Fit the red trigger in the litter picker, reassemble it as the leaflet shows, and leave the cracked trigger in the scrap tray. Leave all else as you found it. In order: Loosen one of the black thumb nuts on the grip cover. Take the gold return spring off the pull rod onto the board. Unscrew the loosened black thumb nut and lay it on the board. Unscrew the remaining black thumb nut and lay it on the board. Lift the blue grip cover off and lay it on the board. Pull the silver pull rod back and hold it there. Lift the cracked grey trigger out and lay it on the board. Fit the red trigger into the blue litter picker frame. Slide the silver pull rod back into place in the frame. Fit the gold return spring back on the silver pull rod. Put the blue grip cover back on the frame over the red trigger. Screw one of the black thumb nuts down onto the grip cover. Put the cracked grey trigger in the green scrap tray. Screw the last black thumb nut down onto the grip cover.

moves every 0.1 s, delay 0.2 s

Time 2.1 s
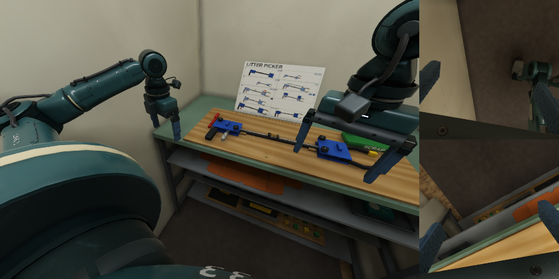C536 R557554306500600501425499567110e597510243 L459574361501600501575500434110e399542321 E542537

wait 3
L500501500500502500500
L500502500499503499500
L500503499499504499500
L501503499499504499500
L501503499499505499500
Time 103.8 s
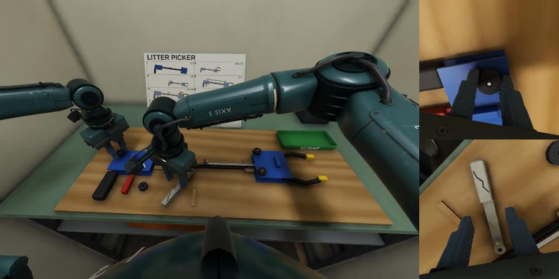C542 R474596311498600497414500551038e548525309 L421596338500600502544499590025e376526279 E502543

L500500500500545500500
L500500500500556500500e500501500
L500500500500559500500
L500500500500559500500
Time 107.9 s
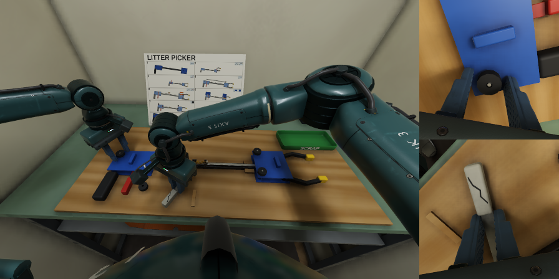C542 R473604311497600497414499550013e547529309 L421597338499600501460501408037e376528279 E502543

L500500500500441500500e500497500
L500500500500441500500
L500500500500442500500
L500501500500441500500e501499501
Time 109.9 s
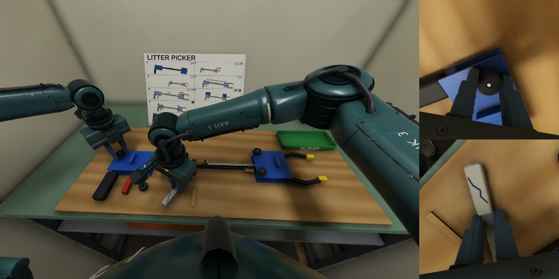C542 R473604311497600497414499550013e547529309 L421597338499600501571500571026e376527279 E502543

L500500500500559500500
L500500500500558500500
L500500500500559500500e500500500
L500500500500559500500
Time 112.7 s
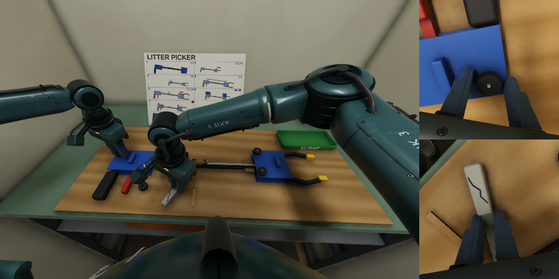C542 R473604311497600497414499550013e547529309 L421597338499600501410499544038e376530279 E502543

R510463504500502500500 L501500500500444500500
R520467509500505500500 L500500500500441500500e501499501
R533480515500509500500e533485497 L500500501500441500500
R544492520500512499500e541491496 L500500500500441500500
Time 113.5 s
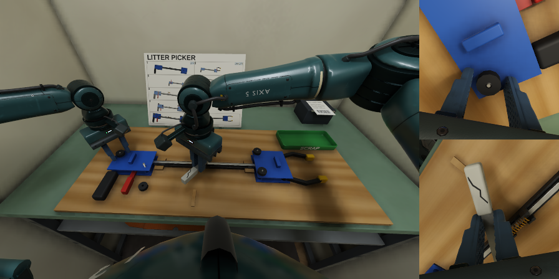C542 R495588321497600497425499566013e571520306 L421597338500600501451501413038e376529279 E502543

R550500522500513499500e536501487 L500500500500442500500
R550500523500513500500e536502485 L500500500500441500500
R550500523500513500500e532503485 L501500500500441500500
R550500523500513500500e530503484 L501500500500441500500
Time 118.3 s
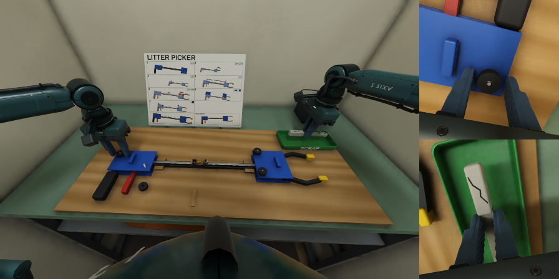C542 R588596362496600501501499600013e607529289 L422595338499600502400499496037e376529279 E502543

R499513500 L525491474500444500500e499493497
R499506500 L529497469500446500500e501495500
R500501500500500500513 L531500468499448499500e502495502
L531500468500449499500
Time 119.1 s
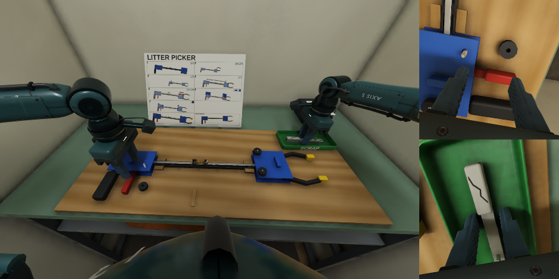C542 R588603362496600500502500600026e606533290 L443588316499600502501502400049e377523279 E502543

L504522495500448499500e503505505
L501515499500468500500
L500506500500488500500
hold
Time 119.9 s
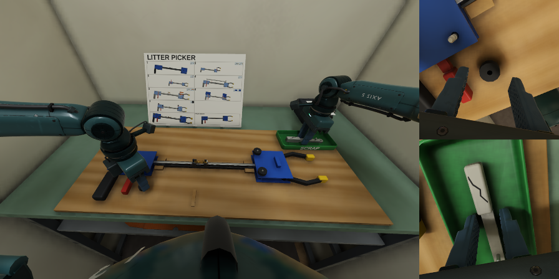C542 R588603362496600500502500600026e607533290 L447597312500600502573502431049e379524283 E502543

R474478471500500499500 L500516500499500499500
R467486464 L501510500
R465490462500500499500 L500504500500500500463
R463491461e507489489 L500500500
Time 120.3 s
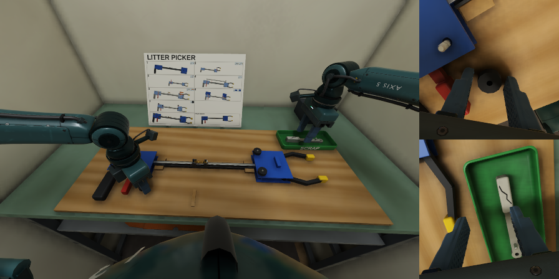C542 R580591354497600501502499600053e610527286 L447604312500600501572501431037e380527284 E502543

R464491461499500499500
R463491460
R464492460
R464492461500500500500
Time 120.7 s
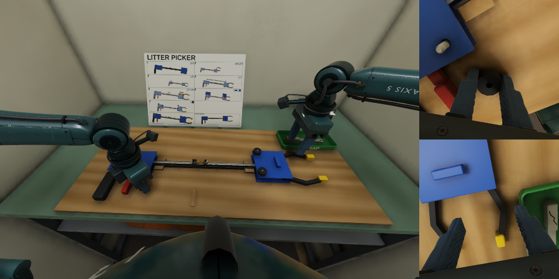C542 R563586335498600501502499600060e614522280 L447604312500600501572501431026e380527285 E502543

R463492461500500499500
R463491461e490487507
R466492464e488486508
R479495477499500500500
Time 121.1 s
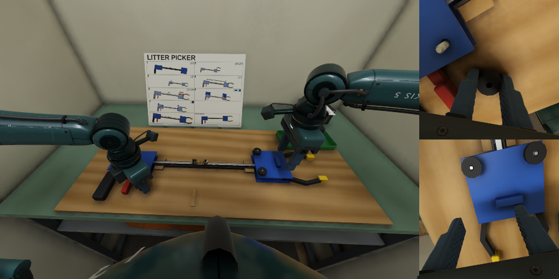C542 R547583319500600501502499600060e612518281 L447604312500600501572501431026e380527285 E502543

R492498492
hold
hold
L500491500500477500500
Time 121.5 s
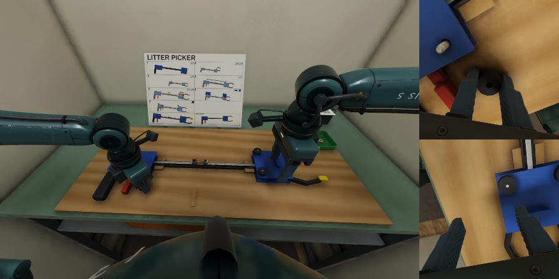C542 R541581313500600501502499600060e610516283 L447604312500600501572501431026e380527285 E502543

L500483500500454500500e498493496
L500479500500444500500e497491495
L500479500500443500500e497492495
L500481502500444500500e498490496
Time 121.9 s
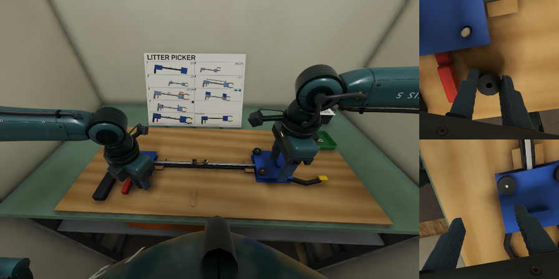C542 R541581313499600500502500600060e610516283 L447599312500600502594501467026e380526284 E502543

L499483504499443500500
L499485508499444500500
L499488512500444500500
L498492517500443500500e504494503
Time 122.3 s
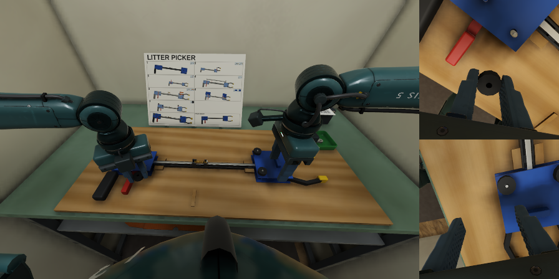C542 R541581313499600500502500600060e610516283 L447591313500600501583500556026e379522282 E502543

L497496522500444500500e506493505
L497498526500444500500e507494507
L497499525501448500500e507497507
L498500516501466500500e504498504
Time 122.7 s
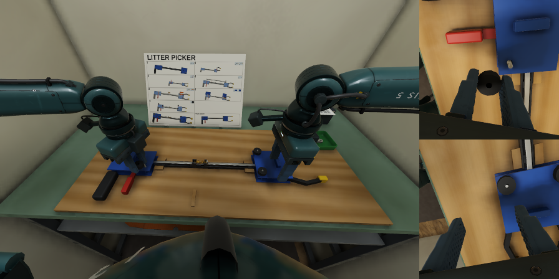C542 R541581313499600501502499600060e610516283 L446588322500600501516499599026e382520284 E502543

hold
L500500501500498500500
hold
hold
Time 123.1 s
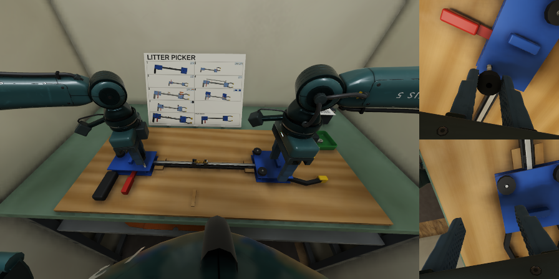C542 R541581313499600501502499600060e610516283 L445588326500600502485498599026e383519286 E502543

L500508500
L500514500
L500514500
L500510500
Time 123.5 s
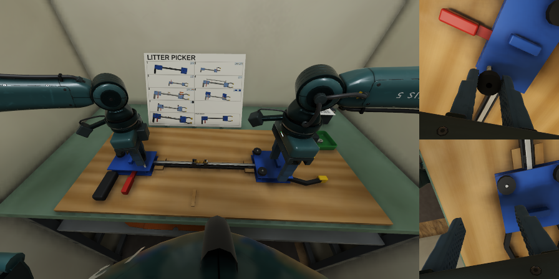C542 R541581313499600501502499600060e610516283 L445590326500600501485499599026e383520286 E502543

hold
L500502500
hold
hold
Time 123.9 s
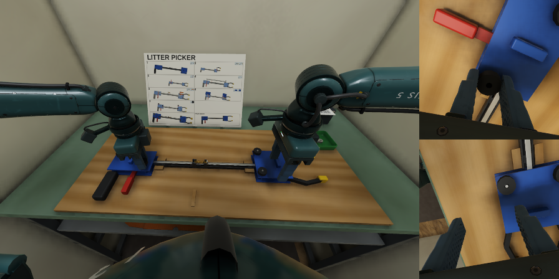C542 R541581313499600501502500600060e610516283 L445594326500600501486498599026e383521287 E502543

L500505500
L500509500500504500500
L500507500500524500500
L500502500500546500500e501501501
L500501500500557500500
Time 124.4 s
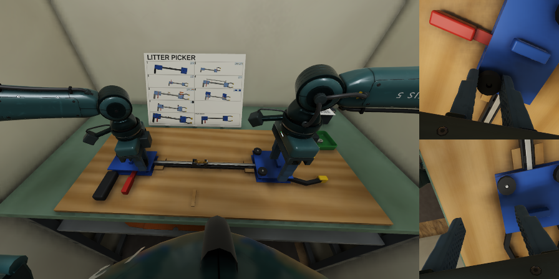C542 R541581313499600500502500600060e610516283 L445596327500600501492499600026e383522287 E502543

L500501500500559500500
L500501500500559500500e499502500
L500501500500560500500
L500501499500560500500
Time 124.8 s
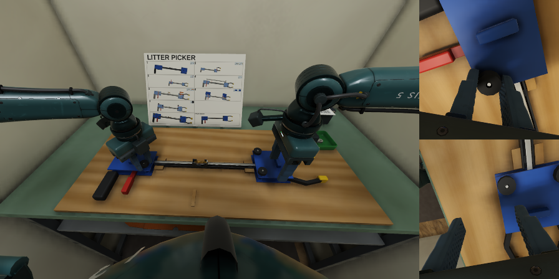C542 R541581313499600501502500600060e610516283 L445596327500600501567499575026e383523287 E502543

L499501499500560500500e499501499
L499501500500560500500
R500500500 L500500500500560500500
L500500500500560500500e498501499
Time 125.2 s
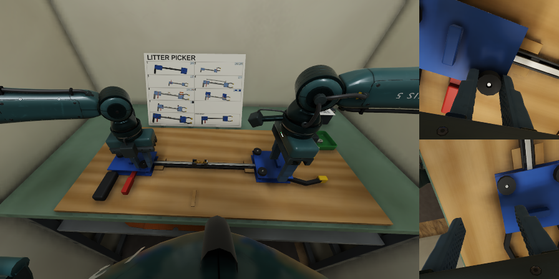C542 R541581313499600500502500600060e610516283 L445596326500600501600500496026e383524287 E502543

L500500500500560500500
L500500500500559500500
L500500500500559499500e499501499
L500500500500559499500
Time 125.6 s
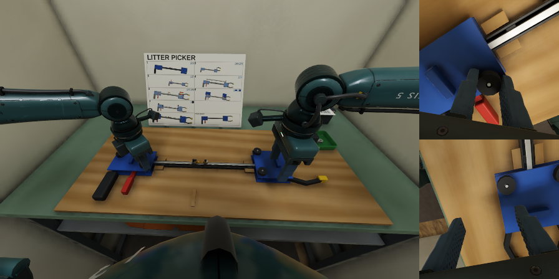C542 R541581313499600501502499600060e610516283 L445596326499600501561501421026e383525287 E502543

L500500500500560500500
L500500500500560500500e498502499
L500500500500560499500
L500500500500560500500e500500500
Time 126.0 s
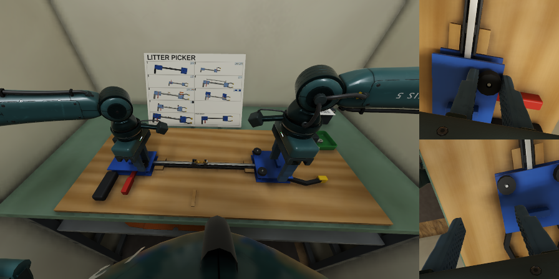C542 R541581313499600500502500600060e610516283 L445596326500600501469501405026e383526287 E502543

L500500500500560500500
L500500500500560499500e499500499
L500500500500560500500
L500500500501560500500e499500499
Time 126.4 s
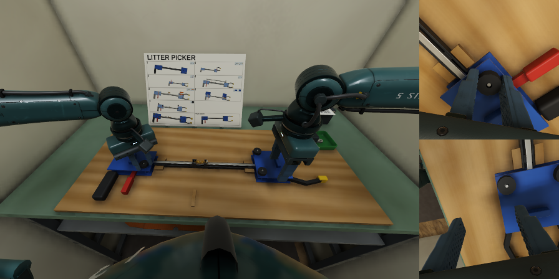C542 R541581313499600500502500600060e610516283 L445596326500600501412500453026e382526287 E502543

L500500500500559499500
L500500500500559500500
L500500500501556499500e501501500
L500500500500536499500
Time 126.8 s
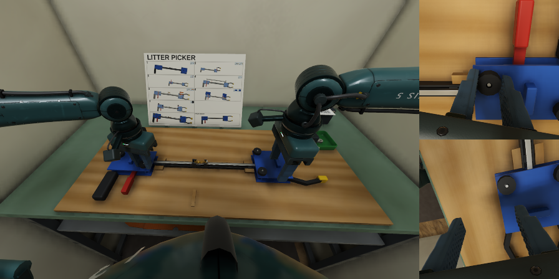C542 R541581313499600500502500600060e610516283 L445597326500600501407499536026e382527287 E502543

L500500500500513499500
hold
hold
L500500500500500500511
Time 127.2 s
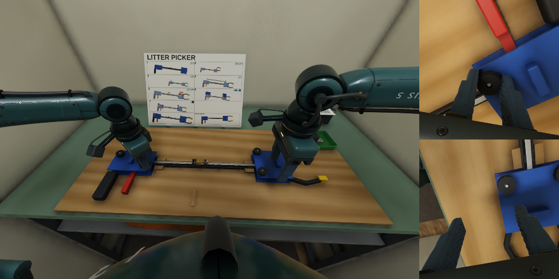C542 R541581313499600500502500600060e610516283 L445596326500600501431499572026e382527287 E502543

hold
hold
hold
L500500500500496500500
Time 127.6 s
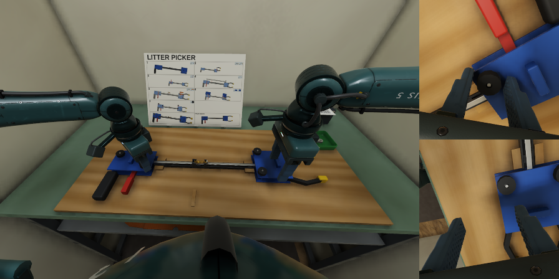C542 R541581313499600501502500600060e610516283 L445596326500600502431499572037e382527287 E502543

L500500500500477500500
L500500500500455500500
L500500500500444500500e502497501
L500500500500441500500
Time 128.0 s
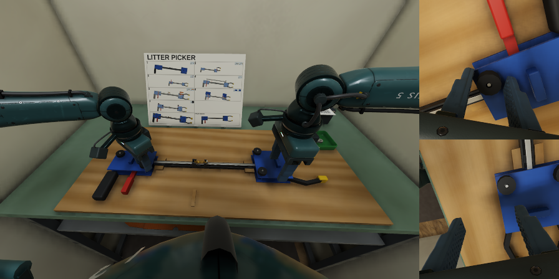C542 R541581313499600501502500600060e610516283 L445596326500600502416499555037e382527287 E502543

L500499500500441500500
L500500500500441500500e500498500
L500500500500441500500
L500500500500441500500
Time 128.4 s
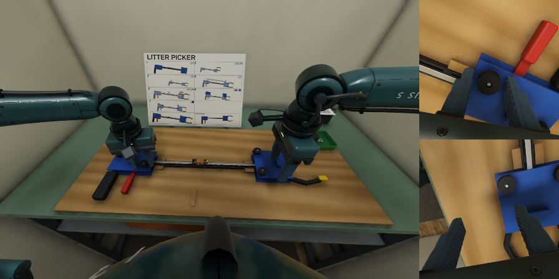C542 R541581313499600500502500600060e610516283 L445596326500600502404500473037e382527287 E502543

L500500500500442499500e501498500
L500501500500441499500
L500500500500441500500
L500500500499441500500e500498500
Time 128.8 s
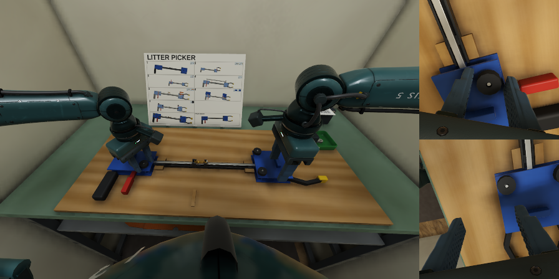C542 R541581313499600500502500600060e610516283 L445596326500600502457502410037e382526287 E502543

L500500500499442500500
L500500500500442500500
L500500500500442500500e501497500
L500500500500441500500
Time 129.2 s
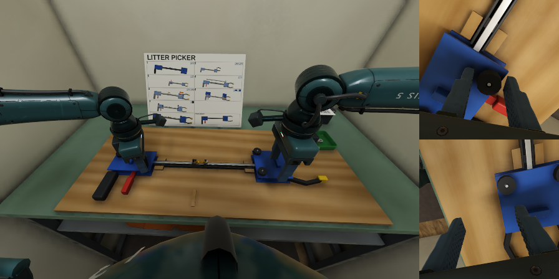C542 R541582313499600500502500600060e610516283 L445597326500600501550501413037e382526287 E502543

L500500500500441500500
L500500500500441500500e500498500
L500500500500442500500
L500500500500442500500
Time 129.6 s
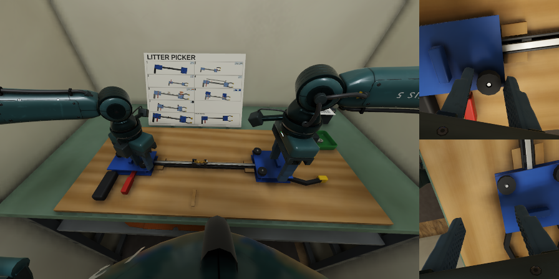C542 R541581313499600501502499600060e610516283 L445597326500600502598501481037e383524287 E502543

L500500500500442500500e501497500
L500500500500445499463
L500499500500464499500
L500500500
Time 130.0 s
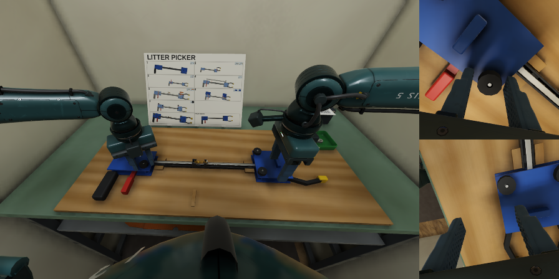C542 R541581313499600500502500600060e610516283 L445596326500600502580499560036e383523287 E502543

hold
hold
hold
L500500500500504500500
L500500500500524500500
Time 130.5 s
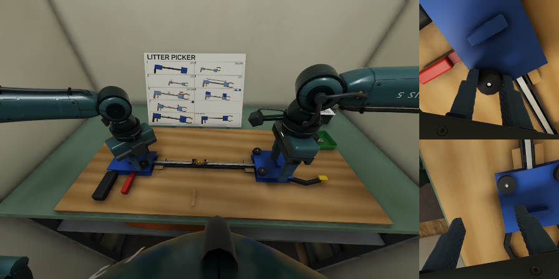C542 R541581313499600501502499600060e610516283 L445596326500600502572499569026e383524287 E502543

L500500500500545500500e501500501
L500500500500556500500
L500500500500558500500
L500500500500559500500e501501501
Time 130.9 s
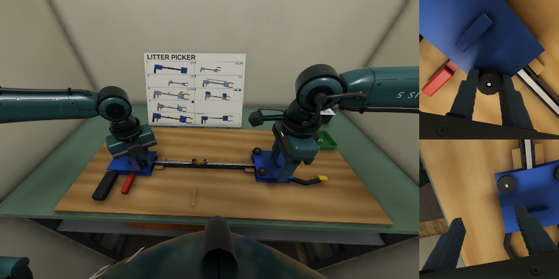C542 R541581313499600501502499600060e610516283 L445596326500600501591499542026e383524287 E502543

L500500500500559500500
L500500500501559500500
L500500500501559500500e499500499
L500500500501559500500
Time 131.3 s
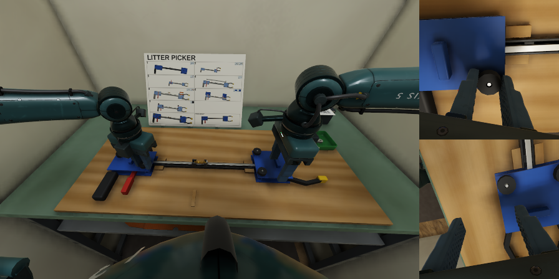C542 R541582313499600501502500600060e610516283 L445597326500600501591500459026e383525287 E502543

L500501500500559500500
L500501500501559500500e500501500
L500501500501559500500
L500501500501559500500
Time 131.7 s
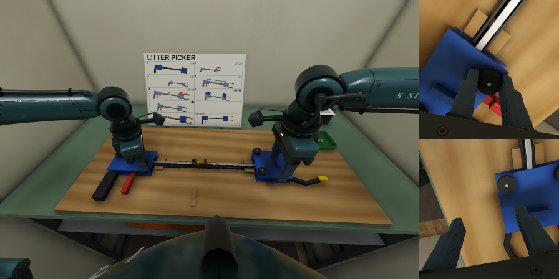C542 R541581313499600500502500600060e610516283 L445596326500600501529501404026e382526287 E502543

L500501500501559500500e500501500
L500501500501559500500
L500501500501558500500
L500501500501558500500e500501500
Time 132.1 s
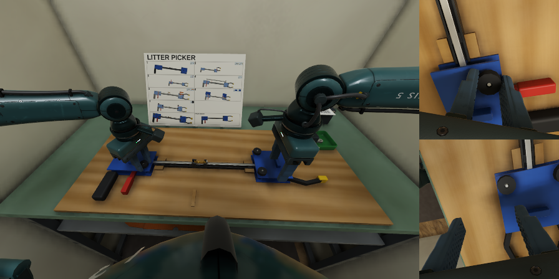C542 R541581313499600500502500600060e610516283 L445597326500600501446501416026e382526287 E502543

L500501500501559500500
L500501500500559499500
L500501500500559499500e499501499
L500501500500558499500
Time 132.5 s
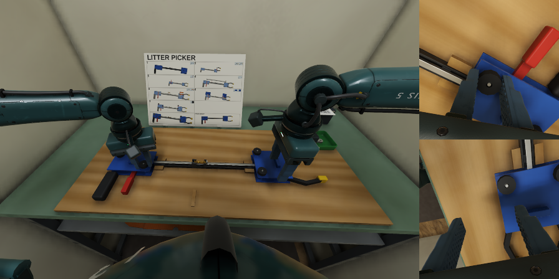C542 R541581313499600501502499600060e610516283 L445597326499600501401499485026e382526287 E502543

L500501500500555499500
L500501500500535499500
L500501500500514499500
hold
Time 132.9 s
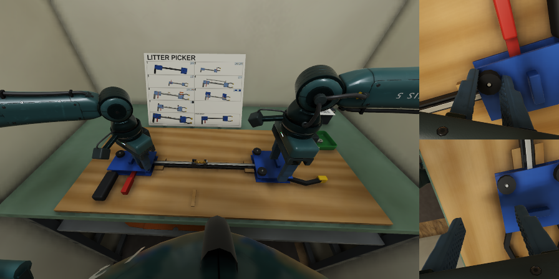C542 R541582313499600501502500600060e610516283 L445597326499600501427499569026e382527287 E502543

hold
L500501500500499500511
hold
hold
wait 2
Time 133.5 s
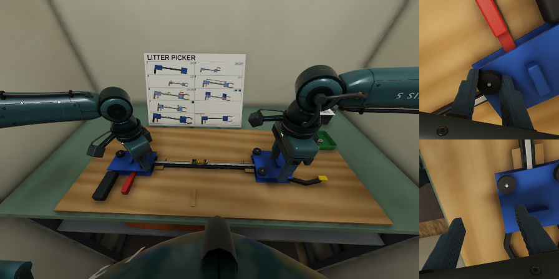C542 R541581313499600501502500600060e610516283 L445597326499600501431499572026e382528287 E502543

hold
L500499500500496500500
L500499500500476500500e499497499
L500500500500455500500
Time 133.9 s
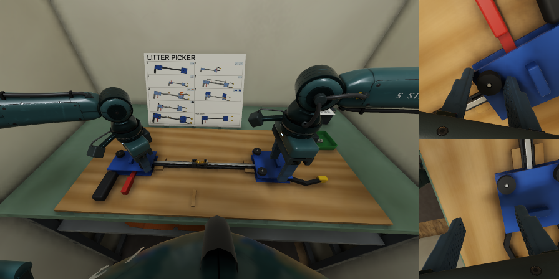C542 R541581313499600500502500600060e610516283 L445597326500600501430499572037e382528287 E502543

L500500500500444500500e502497501
L500500501500441500500
L500499501500441500500
L500500500500441500500e500499500
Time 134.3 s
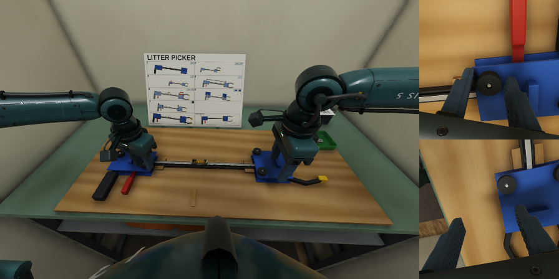C542 R541581313499600501502499600060e610516283 L445597326499600501404499526037e382527287 E502543

L500500500500442500500
L501500499500442500500e502497501
L500501499500441500500
L500500500500441500500
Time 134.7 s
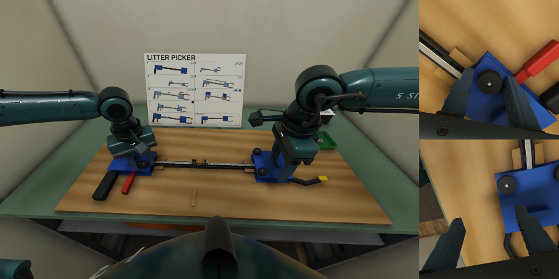C542 R541581313499600501502499600060e610516283 L445597327500600501417500444037e382527287 E502543

L500500501500441500500e500498500
L500500500500441500500
L500500500500441500500e499497499
L500500500500442500500
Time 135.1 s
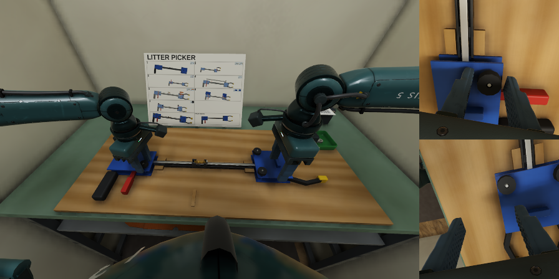C542 R541581313499600501502500600060e610516283 L445597327500600501499501400037e383526287 E502543

L500500500500442500500e502497501
L500500500500441500500
L500500500500441500500
L500500500500441499500e501498500
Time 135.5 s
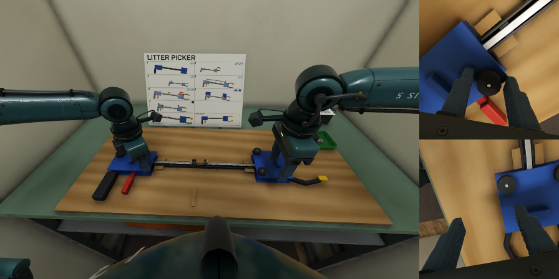C542 R541581313499600501502499600060e610516283 L445597326499600501567501426037e383525287 E502543

L500500500500441499500
L500500500500442500500
L500500500499441500500e500499500
L500500500500445500463
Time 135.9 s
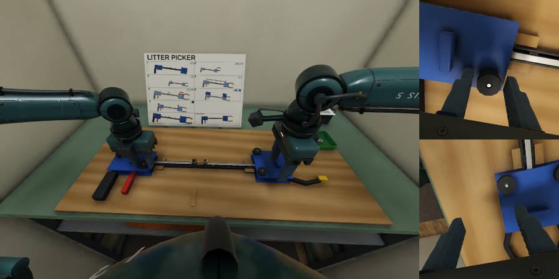C542 R541581313499600501502499600060e610516283 L445597327500600502600500502037e383524287 E502543

L500500500500465500500
hold
hold
L500500500500504500500
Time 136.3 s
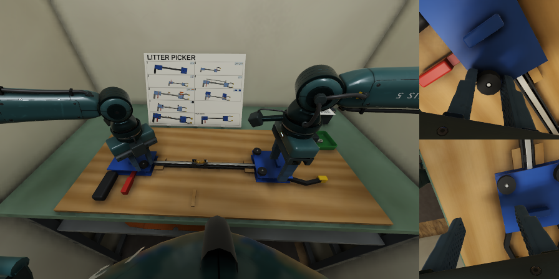C542 R541581313499600500502500600060e610516283 L445597326500600501573499568027e383524287 E502543

L500500500500524500500e500499500
L500500500500546500500
L500500500500557500500e500500500
L500500500500558500500
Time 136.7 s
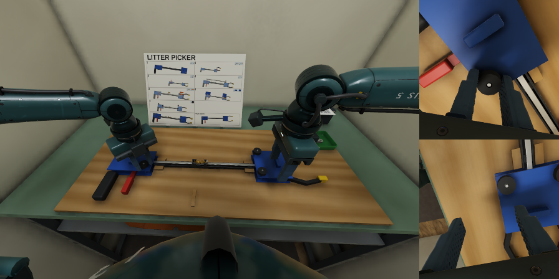C542 R541581313499600501502499600060e610516283 L445597326500600501581499559026e383524287 E502543

L500500500500558500500
L500500500500559500500e500501500
L500500500500559500500
L500500500500558500500e500500500
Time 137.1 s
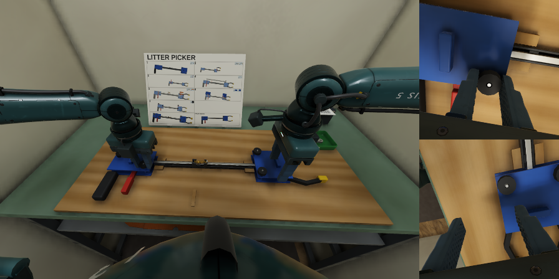C542 R541581313499600500502500600060e610516283 L445597326500600501595501469026e383525287 E502543

L500500500500559500500
L500500500500559500500
L500500500500559500500e500500500
L500500500500559500500
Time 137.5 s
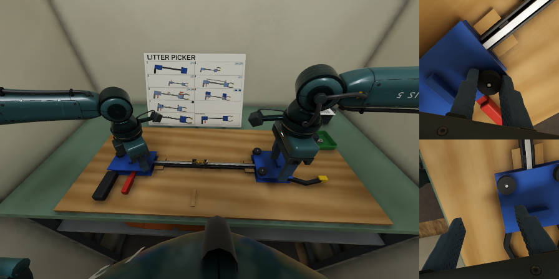C542 R541581313499600501502499600060e610516283 L445597326499600501539501408026e383526287 E502543

L500500500500559499500
L500500500500559499500e499501499
L500500500500559500500
L500500500500559500500
